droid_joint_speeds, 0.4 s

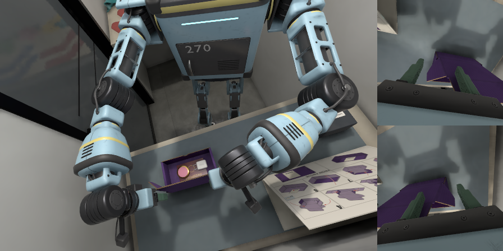R joints 95 11 -68 33 80 -97 4, 628 -174 208, -5 16 -99, 30 -94 -17, 74. L joints 88 14 -68 71 77 -96 74, 548 53 207, 4 -15 -99, 35 -92 16, 73. Torso joints 512. Base. Camera 602 56 798, -37 -21 -91, -9 98 -19

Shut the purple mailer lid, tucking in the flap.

[-0.07, 0.03, 0.04, 0.22, 0.02, 0.01, 0.10, 0.33, -0.02, -0.11, 0.01, -0.13, -0.02, 0.08, -0.09, 0.34, 0.000, 0.000, 0.000, 0.000]
